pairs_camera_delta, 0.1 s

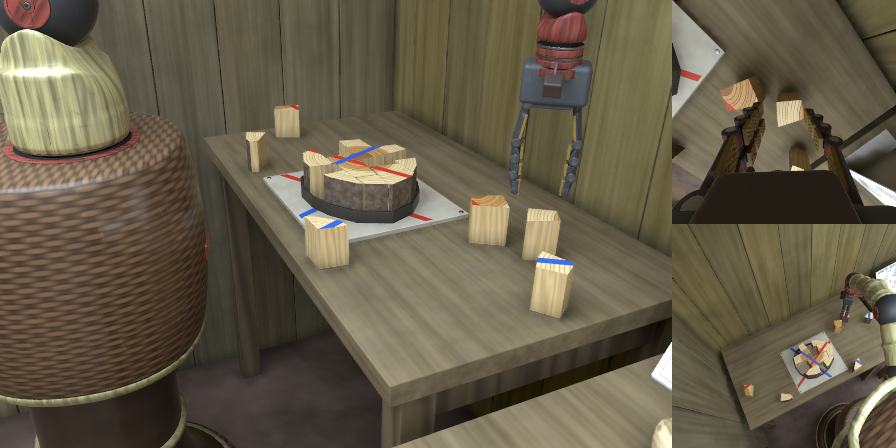R 313 -68 959, 1 89 45, 95 13 -28, 58. Base. Camera 497, -1 -90 -44

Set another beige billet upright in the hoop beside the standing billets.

position x=+8 y=+14 z=-5 rotation rx=-0.5 ry=-0.5 rz=-0.5 | base forward=+0 left=+0 turn_left=+0.0
